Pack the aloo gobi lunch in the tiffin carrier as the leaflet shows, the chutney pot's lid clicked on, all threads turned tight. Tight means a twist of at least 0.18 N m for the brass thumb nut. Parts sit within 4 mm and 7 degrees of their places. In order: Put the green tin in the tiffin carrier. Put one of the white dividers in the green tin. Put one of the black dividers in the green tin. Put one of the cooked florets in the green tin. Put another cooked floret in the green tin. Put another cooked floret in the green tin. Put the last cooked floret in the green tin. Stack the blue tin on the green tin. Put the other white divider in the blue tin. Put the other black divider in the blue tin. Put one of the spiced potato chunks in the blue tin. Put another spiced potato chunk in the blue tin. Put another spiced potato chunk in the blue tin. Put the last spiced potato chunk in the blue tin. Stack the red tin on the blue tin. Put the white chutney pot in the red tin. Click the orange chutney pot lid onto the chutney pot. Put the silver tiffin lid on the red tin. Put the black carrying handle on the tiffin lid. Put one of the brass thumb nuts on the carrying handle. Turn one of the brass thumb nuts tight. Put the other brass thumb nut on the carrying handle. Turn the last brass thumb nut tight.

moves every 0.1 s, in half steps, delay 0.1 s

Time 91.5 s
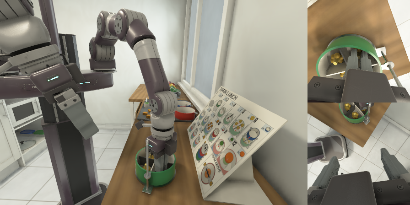C518 R460536316528593523563501422094e404437337 L507589342500600500430500429015e480475374

R480498424500514500500 L499444503
R483500439500512500500 L509426520
R489500462499508498500 L524424542500500500505
R494498485 L540446567500498500500
R499496498 L552472583
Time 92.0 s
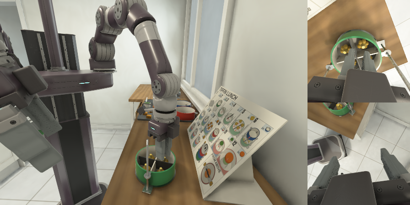C518 R456536299530593521554502416094e401441329 L509575346500600500430500429021e480462379

L554488594501496502500
L547496598
L541498603
L533496606502498499500
L527496607502496499500
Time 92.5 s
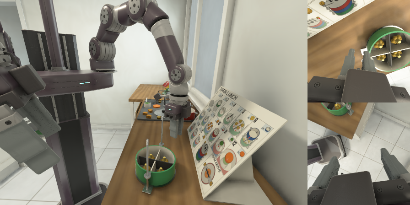C518 R456536299530593521554501416094e401441328 L523571371499600499432499427021e489456394

L522498611
L520500607503498501500
L520498607502496499500
R497500499 L519498610
L521498609502498499500
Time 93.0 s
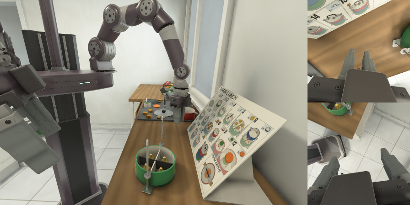C518 R456536299530593520554501416094e401441328 L530571400499600499434499425021e495453412

L519498610503498501500
L518498609503496501500
L521498609
L521498609502498499500
L518498609502498499500
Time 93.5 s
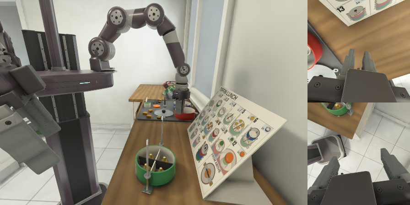C518 R456536299530593520554501416094e401441328 L536571429499600499436499424021e499454430

L518498609502496499500
L518498609
L519498610504498499500
L519504606504498499500
L516510595502498499500
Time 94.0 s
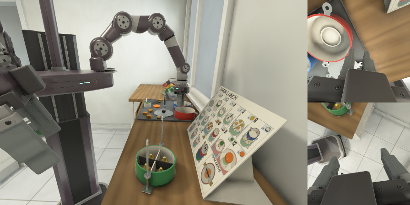C518 R456536299531593520554501416094e401441328 L541571459499600499437499422021e500458448

L511518565502498499500
L504526534
L500518514
hold
hold
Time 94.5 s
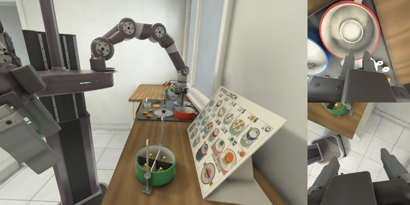C518 R456536299530593520554501416094e401441328 L544576474499600500438499421021e502466457

hold
hold
hold
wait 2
L496496501
hold
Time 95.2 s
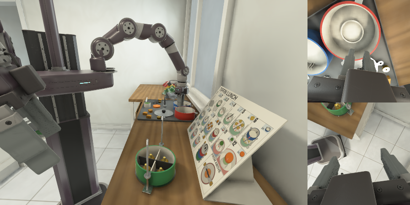C518 R456536299530593520554501416094e401441328 L544576474499600500438500421021e502466457

hold
hold
B497503500
B487511500
B475520500
B467527500
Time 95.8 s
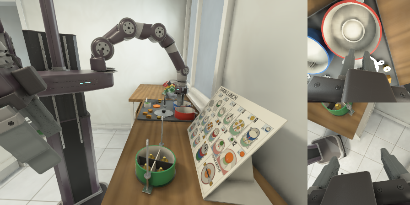C518 R456537300530593521554501416094e401441331 L544576476499600501438500421021e502466460

B465529500
B468527500
B478518501
B491508501
hold
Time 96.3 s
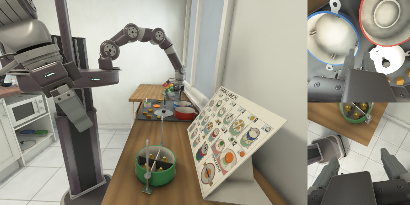C518 R457535325530593520554500416094e402441352 L545576500499600499438499421021e502466481

hold
hold
hold
R499492513498500501500
hold
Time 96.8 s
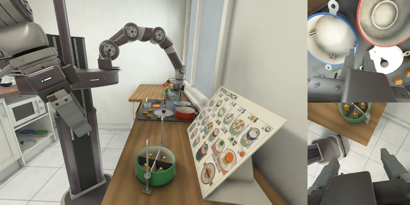C518 R457536323530593521554501416094e402441353 L545576498499600500438500421021e502466481

hold
hold
R496500498
L497502502
L498522504
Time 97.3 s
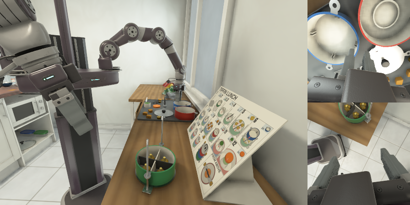C518 R457536323530593520554501416094e402441353 L545576498499600500438500421021e502465481

L499540503499500498500
L500544500
L499538498
L499528498
L497518499
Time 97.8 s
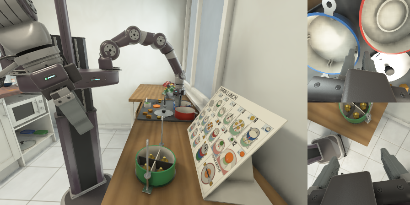C518 R457536323530593520554501416094e402441353 L545586499500600500438500421021e504474482

L496506501
hold
hold
L497498499500500500479
hold
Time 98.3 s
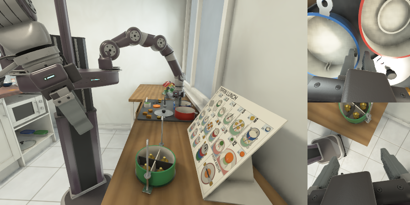C518 R457536323530593520554501416094e402441353 L545588499500600500438500421021e505476483

hold
hold
hold
L498476501
L498444501
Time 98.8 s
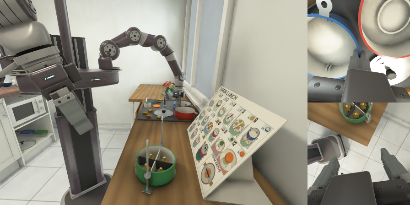C518 R457536323530593520554501416094e402441353 L545588499500600500438499421004e505476483

L497414499
L495396496
L490392482500504500500
L481400462500508500500
L474420440500514500500
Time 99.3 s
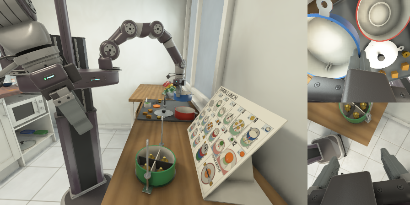C518 R457536323530593520554501416094e402441353 L544564496500600500437500422004e499458480

L466440422500518500500
L460458409499520503500
L457468404499522503500
L455474402498522501500
L455476402498522501500
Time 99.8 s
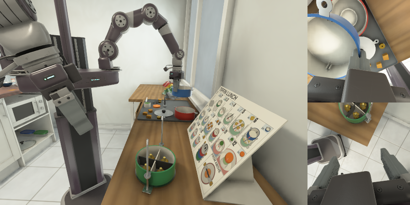C518 R457536323530593520554501416094e402441353 L535551473500600500424500435004e491441466

L455476402500522500500
L457476401499522498500
L457476401497522499500
L455476402498522501500
L455474402498522501500
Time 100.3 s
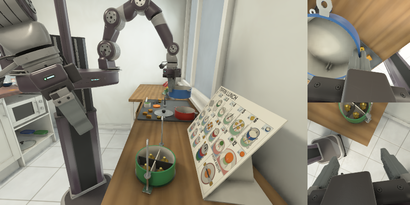C518 R457536323530593520554501416094e402441353 L524545446500600500412500452004e482433452

L457476401498522501500
L457476401498522501500
L457476404497522499500
L455476402497522499500
L457476401500522500500
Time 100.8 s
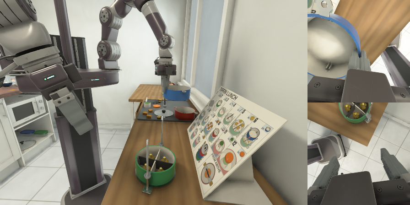C518 R457536323530593520554501416094e402441353 L512539419500600500404500471004e473428439

L457476401500522500500
L457476401497522499500
L458476403497522499500
L457476401498522501500
L457478401498522501500
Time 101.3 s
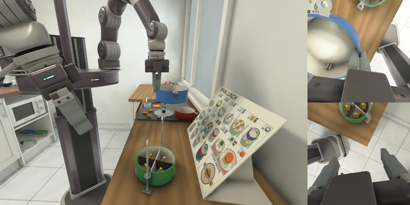C518 R457536323530593520554501416094e402441353 L501534392500600501400500491004e465427428

L458480398497522499500
L457486401497522499500
L457490401497522499500
L460510406497520499500
L465538417497518499500
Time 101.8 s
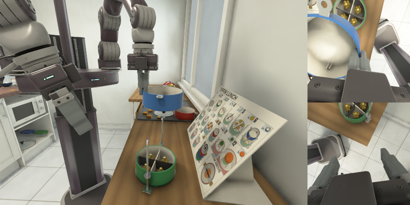C518 R457536323530593520554501416094e402441353 L490531365500600501401500512004e461431415

L475566442497514499500
L486584468
L495578489499502498500
L499558498
L498532501
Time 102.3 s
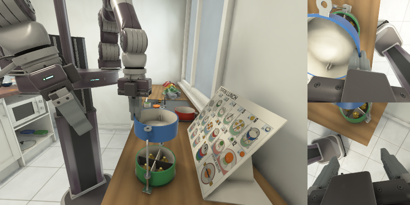C518 R457536323530593520554501416094e402441353 L486550354499600501402499521004e462445401

L498510501
hold
hold
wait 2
L501498504499500498500
hold
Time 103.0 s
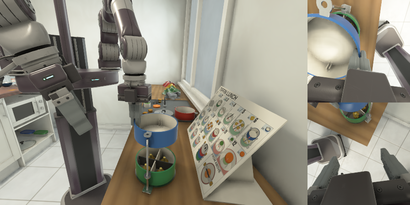C518 R457536323530593520554501416094e402441353 L486553354500600501402500521004e462447399

hold
L499498503
L499508503499502498500
L499520503499506498500
L499524503
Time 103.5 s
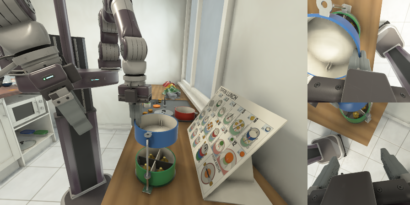C518 R457536323530593520554501416094e402441353 L486554354500600500402500521004e463448399

L499522503
L499520503
L498518504
hold
L498500501
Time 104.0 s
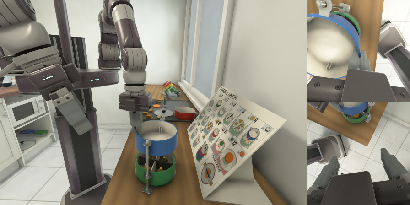C518 R457536323530593520554501416094e402441353 L486560355500600500403500523004e464452398

hold
hold
L499526503
L499556503
L499556503
L498542501
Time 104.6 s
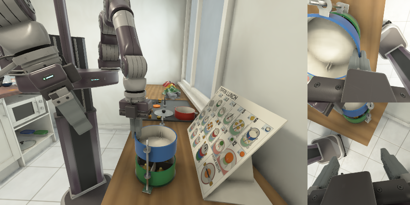C518 R457536323530593520554501416094e402441353 L486567355500600500403500523004e465456395

L498528501
L498518504
L498506504
hold
hold
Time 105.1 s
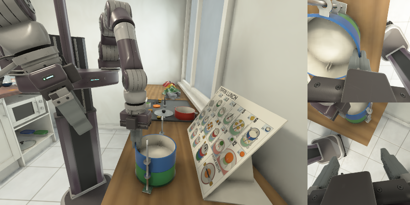C518 R457536323530593520554501416094e402441353 L486575355500600500403500523004e465462393

L499500503500500500512
hold
L498498501
hold
L499482503
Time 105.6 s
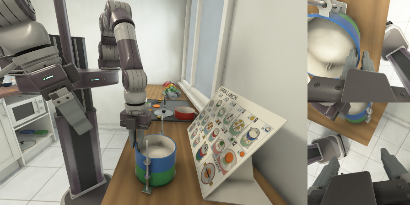C518 R457536323530593520554501416094e402441353 L486575355500600500403500523016e466462393

L499456503
L498430511
L499412527
L501420555
L501454587501498502500
